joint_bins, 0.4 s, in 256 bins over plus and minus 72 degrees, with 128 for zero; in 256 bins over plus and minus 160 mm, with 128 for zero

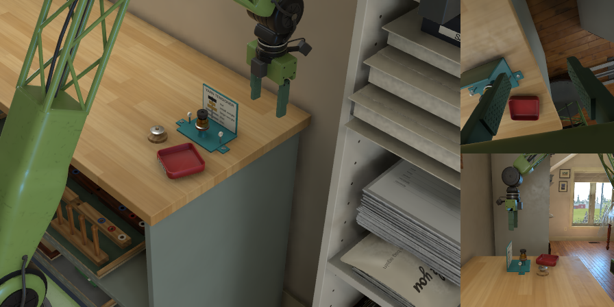R joints 3 23 111 0 46 2, 738 -41 142, 0 0 -100, -10 -99 0, 74. Torso joints 470. Camera -331 -935 1130, 57 53 -63, 70 -71 3

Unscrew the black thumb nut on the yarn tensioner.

130 122 140 128 122 138 159 128
